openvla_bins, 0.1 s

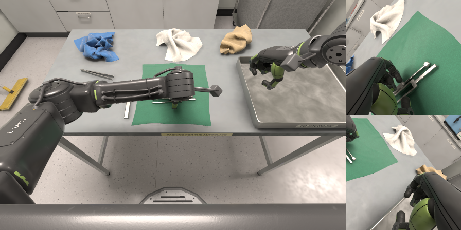R 265 -108 518, 0 52 86, -42 -78 47, 16, tips 17 25 106, 17 69 108, 6 43 74, -10 41 66, -21 40 59. L 3 -57 617, -15 51 84, 0 85 -52, 17, tips 17 -24 106, 17 -69 107, 6 -44 74, -10 -40 66, -22 -39 60. Base. Head 0 58. Camera 1325, 0 -53 -85

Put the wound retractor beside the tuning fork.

128 128 128 128 128 128 44 128 128 128 128 128 128 128 128 128 128 128 128 128 128 128 127 125 123 128 130 129 44 128 128 128 128 128 128 128 128 128 128 128 128 128 128 128 128 128 128 128 128
